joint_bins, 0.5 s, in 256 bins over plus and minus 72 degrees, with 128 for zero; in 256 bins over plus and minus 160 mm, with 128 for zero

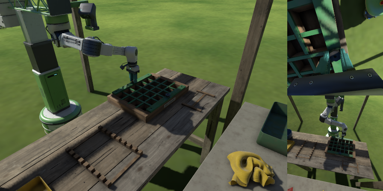R joints 10 94 -111 119 83 -69 24, 693 294 80, 0 0 -100, -100 7 0, 31. Torso joints 473. Base. Camera 1590 -637 748, -55 64 -53, 77 64 -2

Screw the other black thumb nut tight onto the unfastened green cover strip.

130 124 132 128 127 122 229 0 125 128 128 128
